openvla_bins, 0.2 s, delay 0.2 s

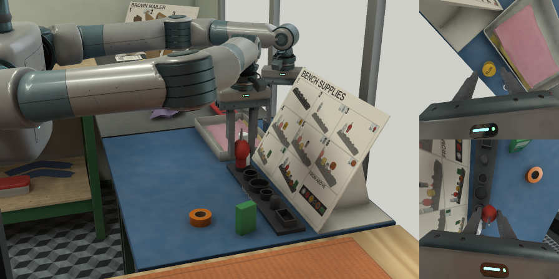R 81 26 1359, 0 92 38, -96 11 -26, 42. L 225 -63 1667, 1 92 38, -97 -8 22, 68. Base. Camera 656, -2 -92 -38

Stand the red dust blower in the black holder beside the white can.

129 132 131 128 128 128 82 128 128 128 128 128 128 135 128 128 128
